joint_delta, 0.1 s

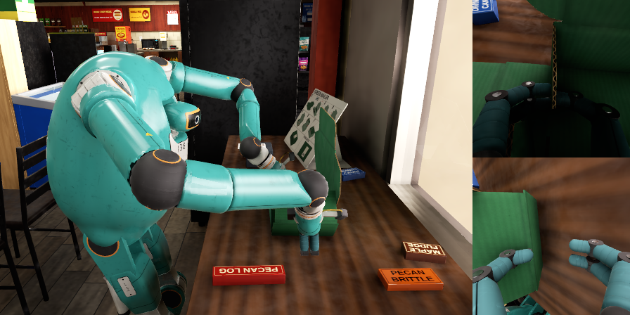R joints 51 68 -55 91 -69 54 -68, 478 -226 54, 12 61 -78, -2 -79 -62, 48, tips 0 -33 129, 12 32 130, -12 32 131. L joints 77 41 -98 108 -162 73 20, 512 102 14, 72 2 -69, 2 -100 0, 0, tips 0 9 128, 12 -7 130, -12 -6 130. Torso joints 486. Base. Camera 323 -1041 527, -2 95 -32, 100 2 -1

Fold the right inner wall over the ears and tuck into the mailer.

R519494486564427425611500t500500501i500500500m500500500 L488495491489475491508500t500490494i500509495m500511495 T499
